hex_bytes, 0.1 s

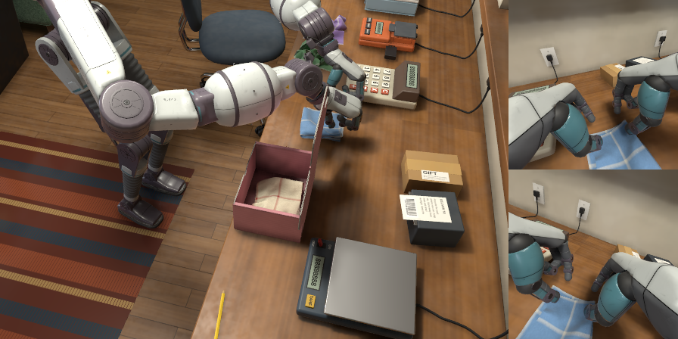R 258 937 1004, 8 97 24, 97 -2 -24, 18, tips 21 31 153, 23 85 155, 9 54 93. L 275 935 1084, -7 91 -41, -97 3 24, 18, tips 22 -31 153, 23 -85 155, 9 -54 93. Base. Camera 1743, 0 75 66, 100 0 0

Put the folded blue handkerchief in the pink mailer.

8008008007F77FD7FCD90800800800800800800800800800800800800800800800D90800800800800800800800800800800800800
